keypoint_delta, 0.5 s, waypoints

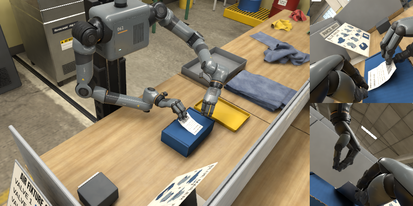R 192 869 917, 62 56 -56, 40 -83 -38, 0, tips 16 41 123, 24 53 124, 6 54 125, -13 50 120. L 297 846 923, -7 98 -20, 36 21 91, 0, tips 17 -40 123, 24 -52 125, 6 -50 124, -13 -52 121. Base. Camera 1804, 4 65 76, 100 -5 0

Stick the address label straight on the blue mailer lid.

R500500501500500499500500499t502510496i499493497m500495498r500500500 L496502497502501503499499495t500497499i500502499m500500499r499499500 B500500500
